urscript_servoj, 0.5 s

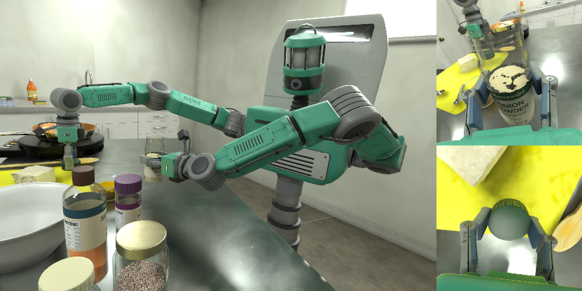R joints 117 45 47 53 -61 -84 -149, 615 -564 45, 0 0 -100, -51 -86 0, 53. L joints 116 -10 46 75 82 -40 41, 511 -261 126, -3 -100 -9, -100 3 0, 52. Torso joints 227. Base. Camera 942 285 356, -78 -56 -26, -60 79 9
servoj([2.0500, 0.7831, 0.8209, 0.9284, -1.0684, -1.4672, -2.6086]) # right
rq_move(138) # right
servoj([2.0201, -0.1682, 0.8095, 1.3155, 1.4296, -0.7012, 0.7192]) # left
rq_move(141) # left
set_torso([0.227])
set_base([0.000, 0.000, 0.0000])

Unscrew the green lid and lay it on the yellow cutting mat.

servoj([2.0185, 0.7910, 0.8033, 0.9566, -1.0661, -1.4058, -2.5657]) # right
rq_move(89) # right
servoj([1.9328, -0.1750, 0.8009, 1.2952, 1.4265, -0.7043, 0.6495]) # left
rq_move(161) # left
